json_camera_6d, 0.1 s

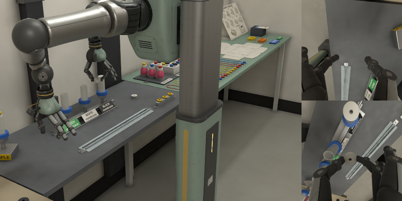R -251 -107 1863, 3 93 37, 100 -5 5, 24, tips 0 -26 145, 23 84 142, 0 16 146, -23 80 145. L -382 121 1491, 3 93 36, -84 -17 52, 66, tips 0 43 145, 23 -102 129, 0 -41 146, -23 -103 129. Base. Camera 806, -1 -93 -38
{"right": {"position": [-0.251, -0.107, 1.863], "rotation": [-0.064, -0.369, 0.927, 0.997, -0.054, 0.047], "gripper": 0.024, "thumb": [0.000, -0.026, 0.145], "index": [0.023, 0.084, 0.142], "middle": [0.000, 0.016, 0.146], "ring": [-0.023, 0.080, 0.145]}, "left": {"position": [-0.382, 0.121, 1.491], "rotation": [-0.544, 0.321, -0.775, -0.838, -0.174, 0.517], "gripper": 0.066, "thumb": [0.000, 0.043, 0.145], "index": [0.023, -0.102, 0.129], "middle": [0.000, -0.041, 0.146], "ring": [-0.023, -0.103, 0.129]}, "base": [0.000, 0.000, 0.000]}

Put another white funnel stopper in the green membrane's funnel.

{"right": {"position": [-0.290, -0.108, 1.829], "rotation": [0.067, -0.371, 0.926, 0.997, -0.006, -0.074], "gripper": 0.010, "thumb": [0.000, -0.003, 0.136], "index": [0.023, 0.081, 0.144], "middle": [0.000, -0.016, 0.129], "ring": [-0.023, 0.080, 0.145]}, "left": {"position": [-0.382, 0.121, 1.491], "rotation": [-0.544, 0.320, -0.776, -0.838, -0.174, 0.517], "gripper": 0.066, "thumb": [0.000, 0.043, 0.145], "index": [0.023, -0.102, 0.129], "middle": [0.000, -0.041, 0.146], "ring": [-0.023, -0.102, 0.129]}, "base": [0.000, 0.000, 0.000]}
